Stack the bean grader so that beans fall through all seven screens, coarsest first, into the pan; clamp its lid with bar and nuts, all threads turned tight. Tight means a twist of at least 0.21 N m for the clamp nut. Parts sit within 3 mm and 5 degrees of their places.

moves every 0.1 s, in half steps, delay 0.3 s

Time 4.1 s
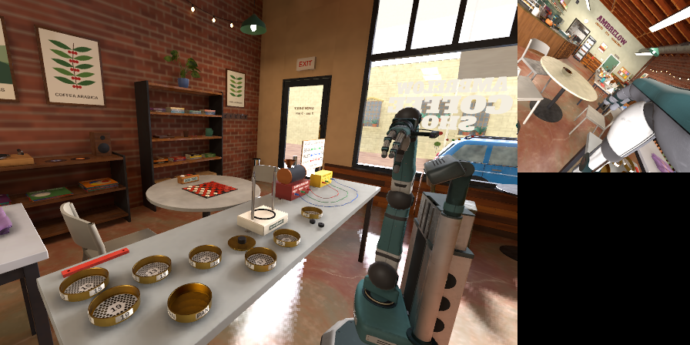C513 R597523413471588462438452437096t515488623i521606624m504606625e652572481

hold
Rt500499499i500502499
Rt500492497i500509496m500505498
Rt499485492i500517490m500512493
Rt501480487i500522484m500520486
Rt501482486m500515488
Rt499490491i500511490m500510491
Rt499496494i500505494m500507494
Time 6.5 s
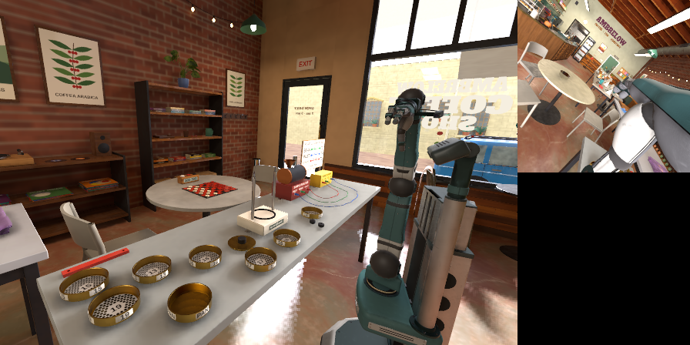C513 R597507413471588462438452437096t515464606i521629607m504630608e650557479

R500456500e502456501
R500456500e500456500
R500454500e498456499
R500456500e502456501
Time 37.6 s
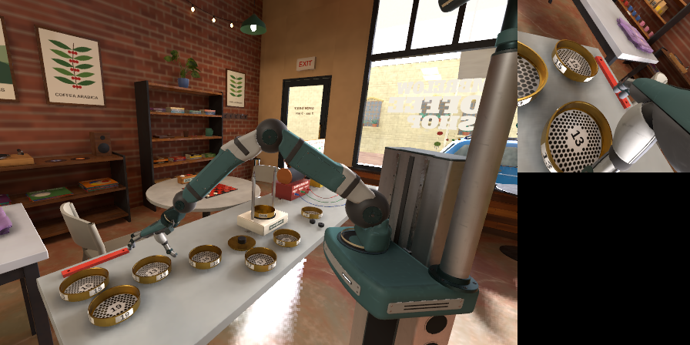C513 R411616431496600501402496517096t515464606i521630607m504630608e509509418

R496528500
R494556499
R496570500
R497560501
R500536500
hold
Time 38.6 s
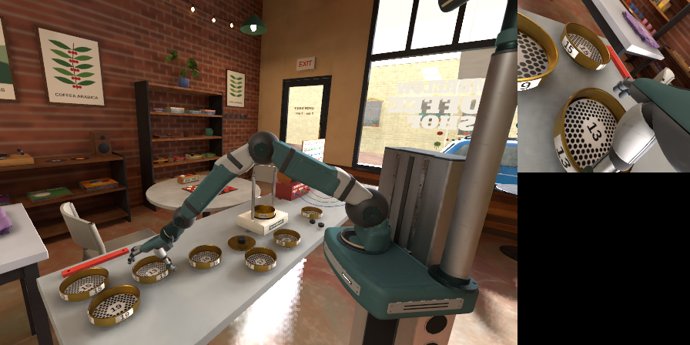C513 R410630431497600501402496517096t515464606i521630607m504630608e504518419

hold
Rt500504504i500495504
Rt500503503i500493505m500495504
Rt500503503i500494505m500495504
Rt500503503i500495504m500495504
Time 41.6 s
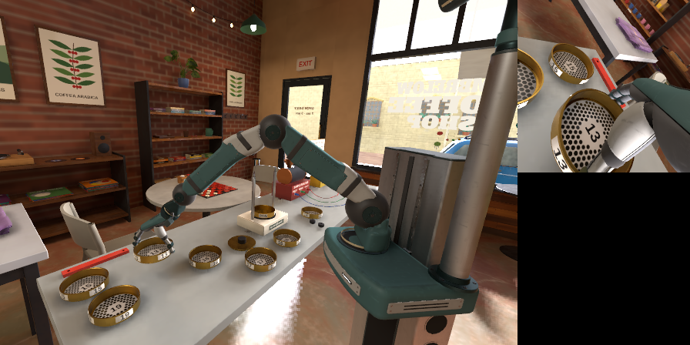C513 R415607433499600500402499519096t516476617i521612620m504610623e516500418

R599498556500514500500
R601498557500516500500t496515505i499475506
R601498557501516498500
R600498559499518497500
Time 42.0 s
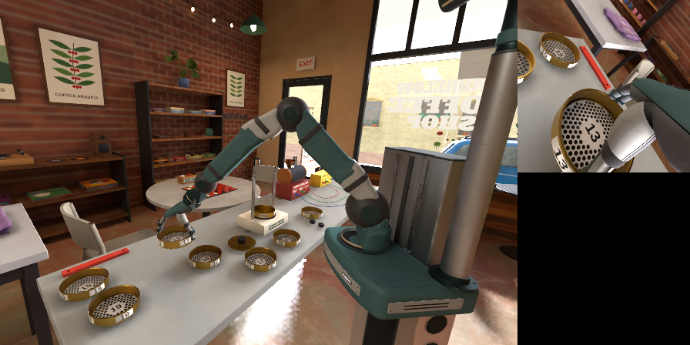C513 R434602444499600500404500528096t516477617i522612620m504611624e527490421

R600500559499518497500t497515504m501482502
R601500557501520498500
R601498557500520500500
R603498558500522500500
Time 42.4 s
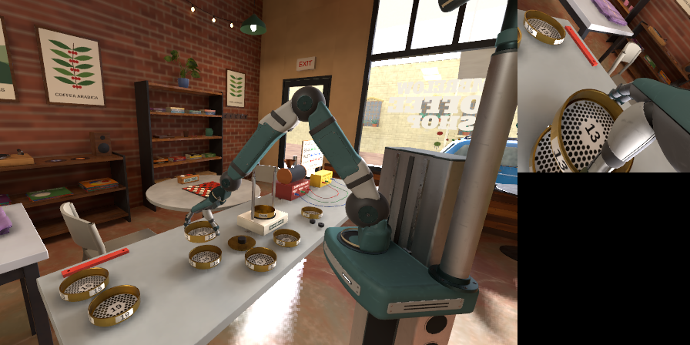C513 R454602455500600500408500540096t515476617i522612620m505611624e538483424

R601498557501522498500t498513504i498474506m501481502
R602500560499524497500
R602498560501526498500
R602498560500526500500
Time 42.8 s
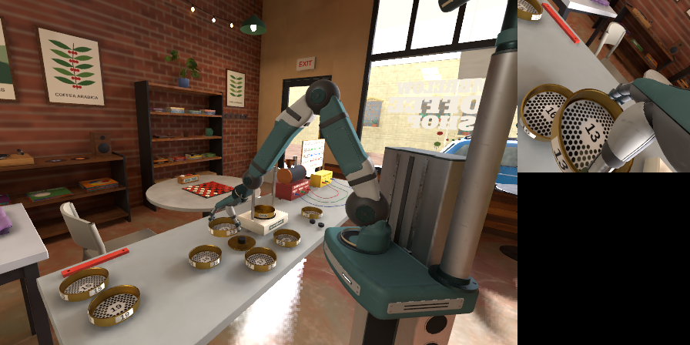C513 R472602464499600500414499551096t515477617i522612620m504611623e546480425

R603498561501528498500
R600498566501528498500
R596498570501530498500
R588498580501530498500i497473506
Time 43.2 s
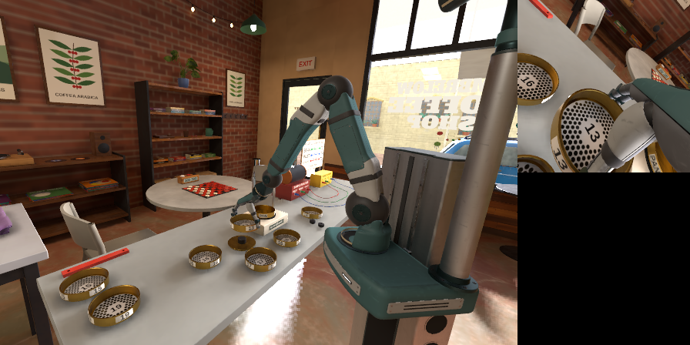C513 R494601476499600500426500567096t516477617i522612620m504611624e557476427

R583500588499530497500
R575500598501528498500
R567498602501526498500
R563498602501524498500
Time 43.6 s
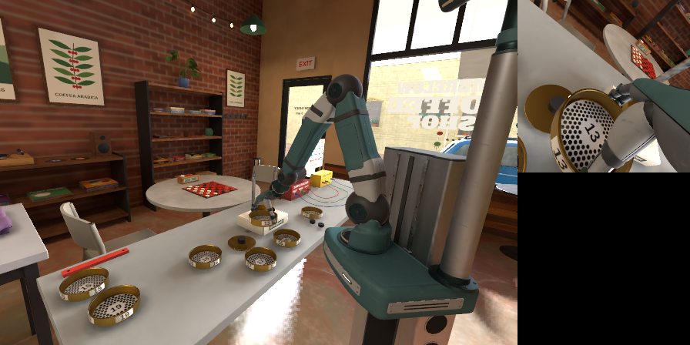C513 R512601490499600500441500581096t516477617i522612620m504611624e562476430

R562498599501522498500i498472506m502480502
R556498586503520499500
R544498568502514501500
R527500541500508500500
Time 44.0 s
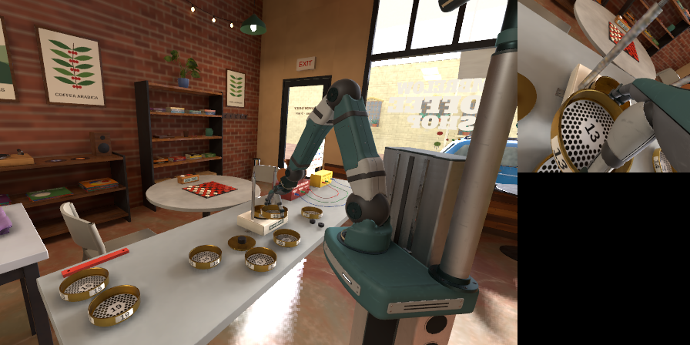C513 R523601507500600499455501589096t516477617i522612620m504611624e564478436

R513500517
hold
R503498499503500499500
hold
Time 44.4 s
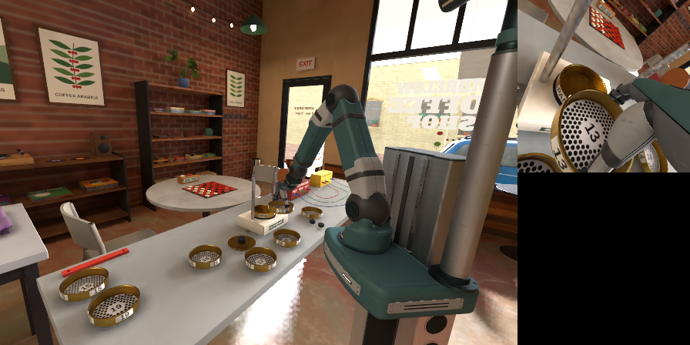C513 R532601521500600499465501594096t516477617i522612620m504611624e565480443

hold
R472500523500496500500
R445500546500492500500
R423504564500490500500
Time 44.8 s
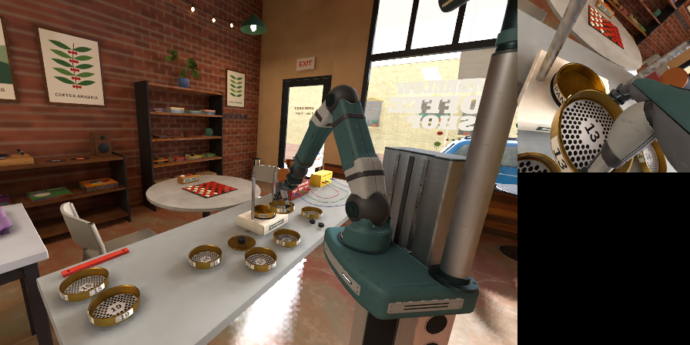C513 R532601521500600500465500594096t516477617i522612620m504610624e565480443

R416504567500490500500
R422502561500492500500t497515505m502481503
R437502548502494501500
R463500527502496501500
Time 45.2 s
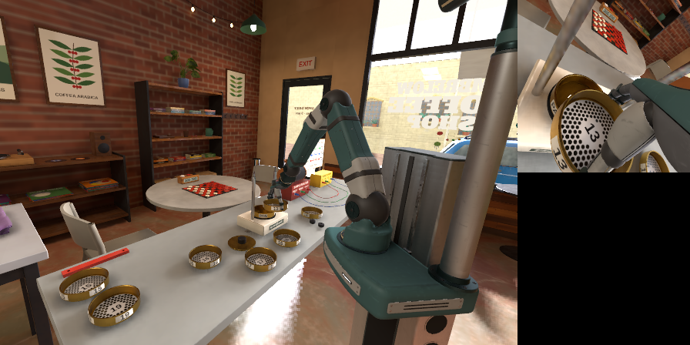C513 R521602531500600500460500592096t516477617i522612620m504610624e559486451

R486498508
hold
hold
hold
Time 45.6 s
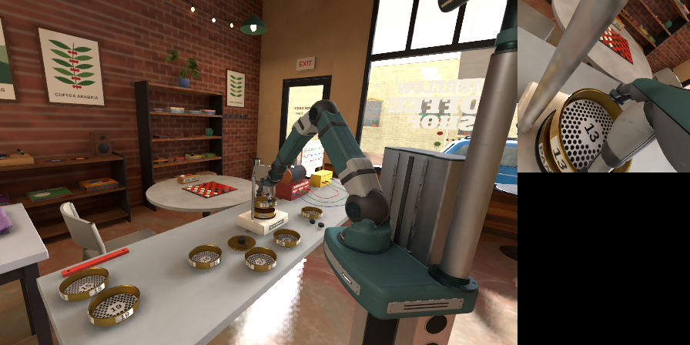C513 R510602539500600499456501590096t516476617i522612620m504610624e555491456

hold
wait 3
R502508501
R503518502498502499500
R503522502497502498500
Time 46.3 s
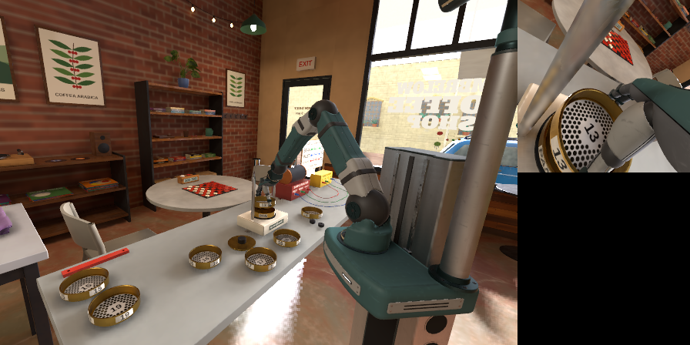C513 R510602539500600500456500590096t516476617i522612620m504610624e555491456

R502518501495500497500
R500514500
R499512502498500499500
R499510502
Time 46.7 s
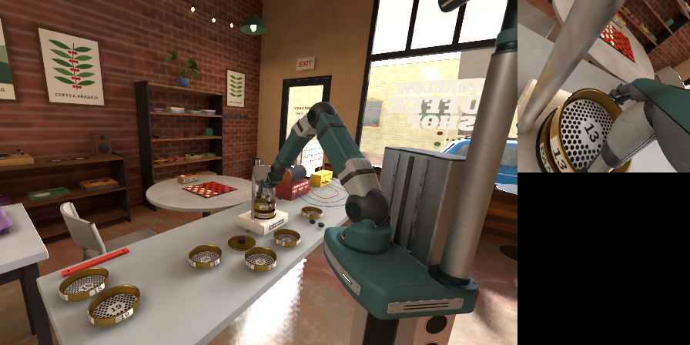C513 R510605540501600498457502590096t516476617i522612620m504610624e554492457

R498506503
R499504502502500501500
R500504500503500502500
R501506498507500504500
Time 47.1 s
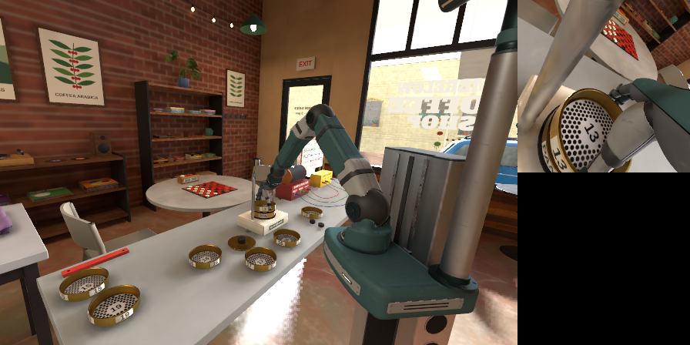C513 R510608540502600497457504590096t516476617i522612620m504610624e554494459

R501506498507500504500
R502506497505500503500
R502506497503500502500
hold
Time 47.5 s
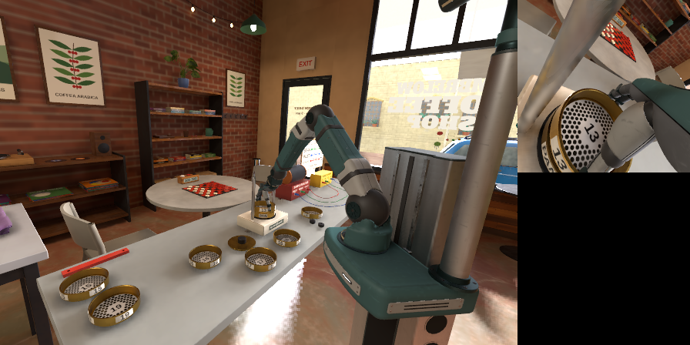C513 R510609540500600500457500590096t516476617i522612620m504610624e553495459

R501502498500500500500
hold
hold
Rt500508504i498486505m501491502
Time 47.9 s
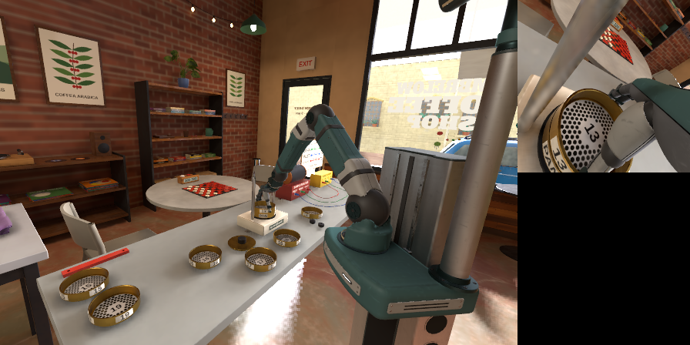C513 R510610540498600503457496590096t516476617i522612620m504610624e554494459

Rt501500500i500500501m500500501
Rt501498499i500502499m500502499
Rt501497497i500503497m500504497
Rt500493494i500511491m500517487
Rt500488487i499516486m500520482
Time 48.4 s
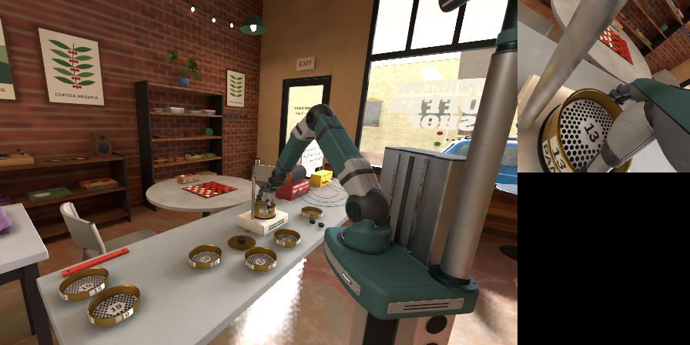C513 R510610540498600503457496590096t518474617i522615620m504612624e554494459

Rt495492490i499513489m500514487
R500500500t497497496i499506495
Rt498500499
Rt501500501
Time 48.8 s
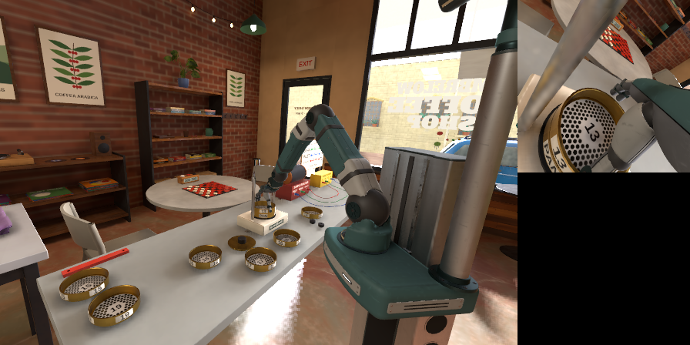C513 R510610540498600503457497590096t517464606i522629607m504630609e554494459

R504484498498500499500
R511454493497500498500
R531442474495504497500
R560456449497508498500
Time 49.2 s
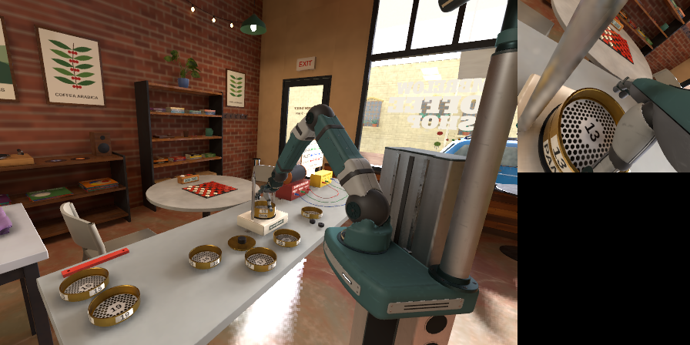C513 R510610540499600503457497590096t515463606i521630607m504631608e554494459

R585478439498510499500
R597490441498514499500
R603500470498518499500
R604508508500522500500
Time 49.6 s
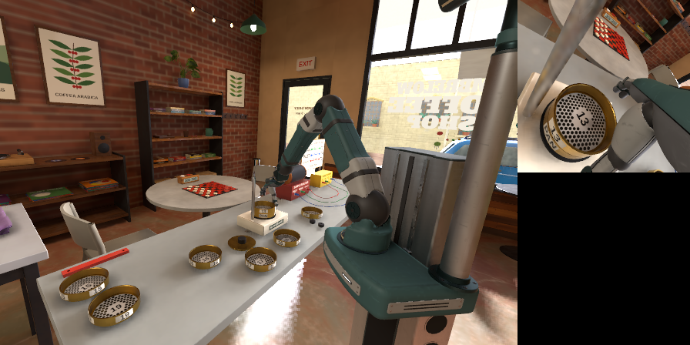C513 R519600533500600500460499592096t515463606i521630607m504631608e558487452

R601514546500524500500
R594516569500522500500
R589516581501520498500
R586514586503520499500
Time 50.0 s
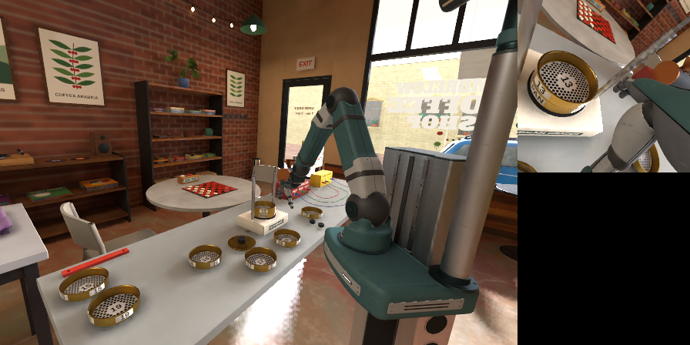C513 R542601531499600501475499597096t515463606i521630607m504631608e568482447

R585514588503518499500
R583514588503518499500
R583514588503516499500
R583514588503516499500
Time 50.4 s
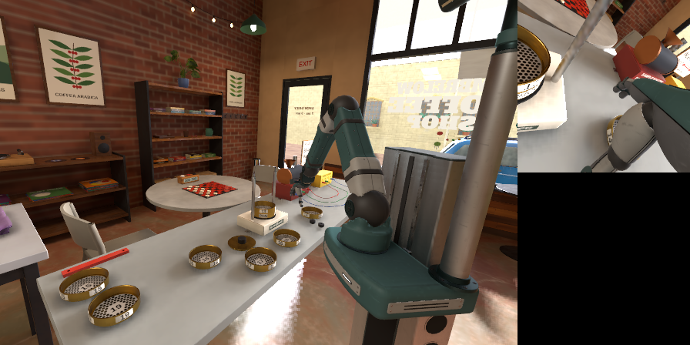C513 R558604547499600501489499599096t515463606i521630607m504631608e573488458

R582518586503514499500
R580526584503514499500
R566536569503510499500
R542550543503506499500
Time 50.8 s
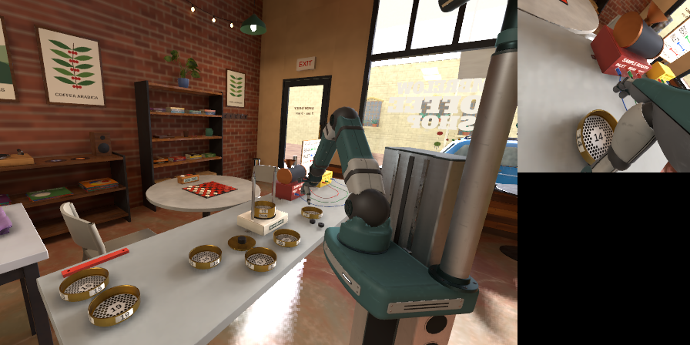C513 R573607563500600502499498600096t515463606i521630607m504631608e577495466

R520546521
R508526507
hold
hold
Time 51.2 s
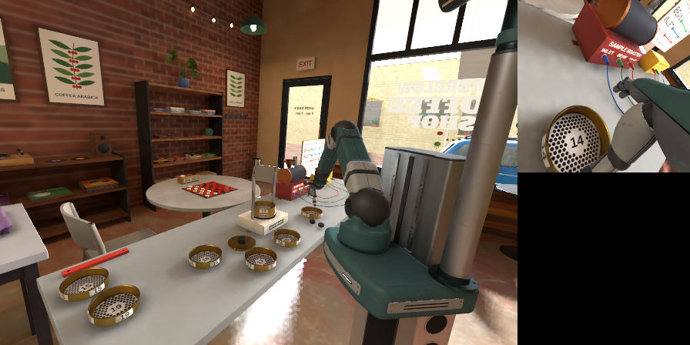C513 R584615575500600502505498600096t515463606i521630607m504631608e582507475

hold
hold
hold
hold
R500528500
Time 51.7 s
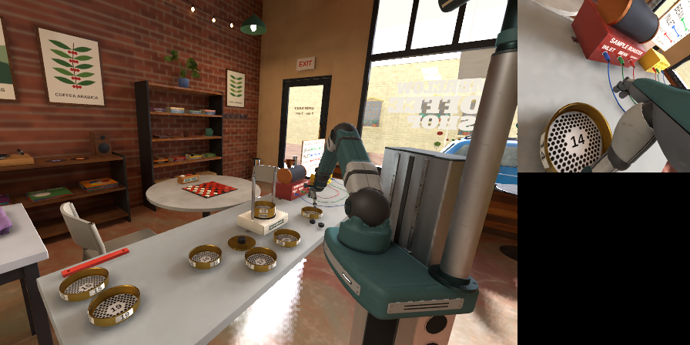C513 R584617576500600503505497600096t515463606i521630607m504631608e583509477

R501556498
R501568498
R501556498
R501534498
R500512500
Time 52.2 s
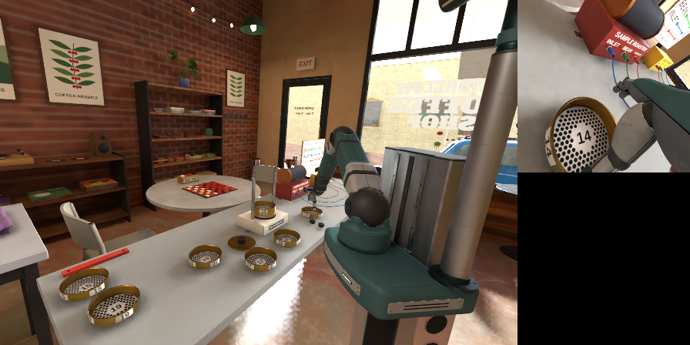C513 R584624575500600503505497600096t515463606i521630607m504631608e583512479

hold
hold
Rt500505505i500494505m500495505
hold
Rm500495505
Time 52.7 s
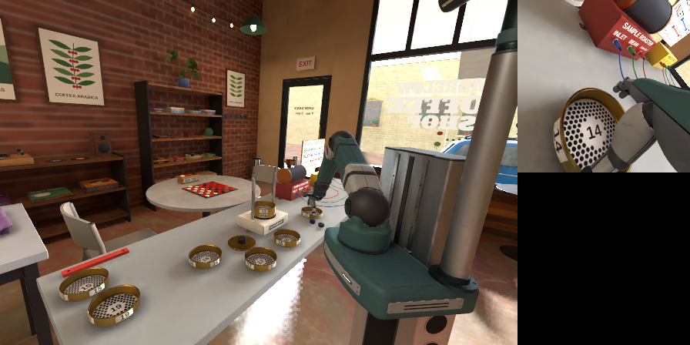C513 R584630575500600503505497600096t515463606i521630607m504631608e583517481

Rt500503503i500495504m500494504
Rt500503502i500495504m500494504
Rt500503502i500495504m500494504
Rt500503502i500495504m500495504
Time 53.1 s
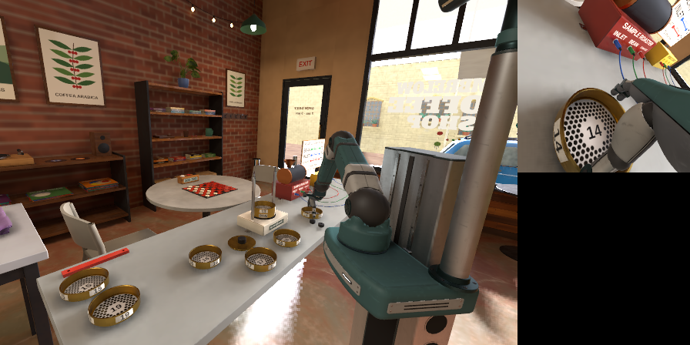C513 R584630575500600503505497600096t516468611i521624612m504625613e583517481

Rt500503502i500495504m500496504
Rt500503502i500494504m500495504
Rt500504502m500495504
Rt500499499i500499500m500494503
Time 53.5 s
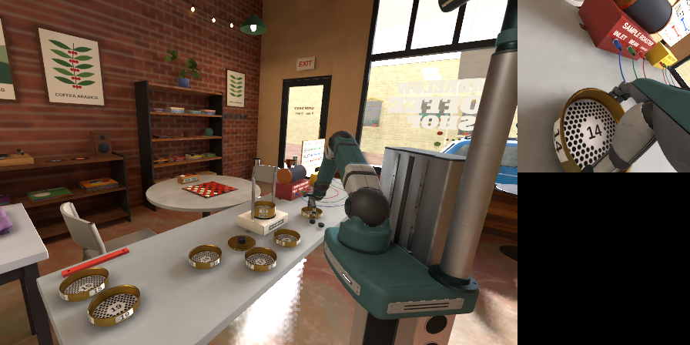C513 R584630575500600503505497600096t516472614i521618617m504618618e583517481

Rm500494503
Rt500505502i500494502m500497500
Rt500518507i500486505m500494500
Rt500528510i499480507m500491501
Rt500530509i499479506m500488502
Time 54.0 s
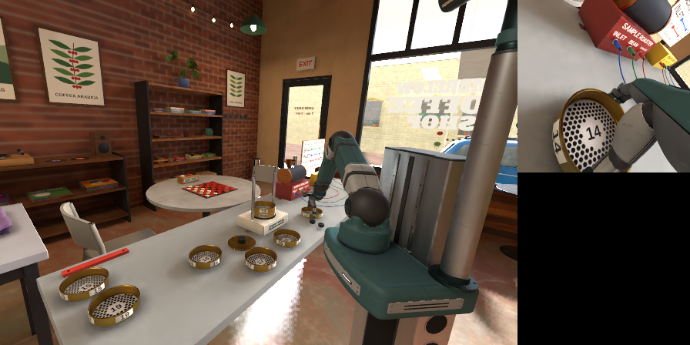C513 R584630575500600503505497600096t516472614i521616618m504613622e583517481

R500502500t501527508i499478506
hold
Rt501526507m501488502
hold
